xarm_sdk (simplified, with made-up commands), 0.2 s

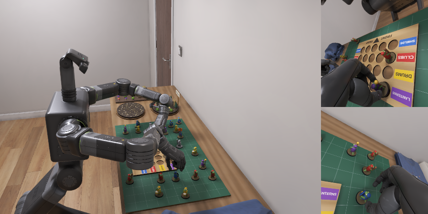R 477 -190 76, 0 0 -100, 92 -39 0, 23, tips 15 20 124, 15 73 125, 6 43 74, -10 40 66, -21 39 60. L 474 150 57, 14 -14 -98, 71 70 0, 6, tips 15 -30 124, 16 -58 126, 7 -44 69, -10 -41 61, -21 -40 56. Base. Camera 185 -1206 875, 19 89 -41, 98 -22 -1
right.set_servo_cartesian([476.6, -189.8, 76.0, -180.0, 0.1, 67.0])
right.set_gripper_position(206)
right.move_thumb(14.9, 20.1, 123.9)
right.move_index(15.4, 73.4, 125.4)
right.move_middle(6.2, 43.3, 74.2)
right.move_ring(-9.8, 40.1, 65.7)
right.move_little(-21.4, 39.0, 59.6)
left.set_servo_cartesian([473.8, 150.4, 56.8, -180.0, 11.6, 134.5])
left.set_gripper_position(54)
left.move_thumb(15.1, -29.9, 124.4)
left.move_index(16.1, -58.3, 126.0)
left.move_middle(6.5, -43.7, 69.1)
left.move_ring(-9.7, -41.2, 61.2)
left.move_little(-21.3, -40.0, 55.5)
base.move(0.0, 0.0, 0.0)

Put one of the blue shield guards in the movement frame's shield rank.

right.set_servo_cartesian([476.5, -189.7, 68.9, -179.9, 0.1, 66.0])
right.set_gripper_position(176)
right.move_thumb(14.9, 24.1, 123.9)
right.move_index(15.4, 68.4, 125.4)
right.move_middle(6.2, 43.2, 74.4)
right.move_ring(-9.9, 40.1, 65.5)
right.move_little(-21.2, 39.0, 59.6)
left.set_servo_cartesian([473.8, 149.2, 52.8, -179.4, 12.6, 135.1])
left.set_gripper_position(0)
left.move_thumb(15.6, -34.8, 123.4)
left.move_index(16.7, -53.6, 124.8)
left.move_middle(6.5, -43.5, 69.3)
left.move_ring(-9.9, -40.4, 61.7)
left.move_little(-20.7, -39.5, 55.9)
